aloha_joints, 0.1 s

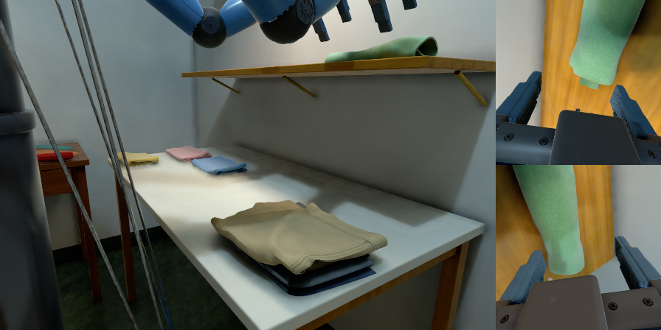R joints -5 41 100 -3 -106 -87, 699 -171 508, 57 0 -82, 82 0 57, 94. L joints -21 44 92 -12 -103 -75, 699 24 507, 57 0 -82, -82 0 -57, 94. Torso joints 836. Base. Camera -44 -678 350, 52 82 -25, 84 -54 0
[-0.370, 0.775, 1.604, -0.212, -1.794, -1.306, 1.00, -0.091, 0.711, 1.748, -0.056, -1.852, -1.515, 1.00, 0.836, 0.000, 0.000, 0.000]

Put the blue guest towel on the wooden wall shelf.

[-0.344, 0.709, 1.740, -0.222, -1.787, -1.347, 1.00, -0.096, 0.658, 1.852, -0.065, -1.821, -1.516, 1.00, 0.836, 0.000, 0.000, 0.000]
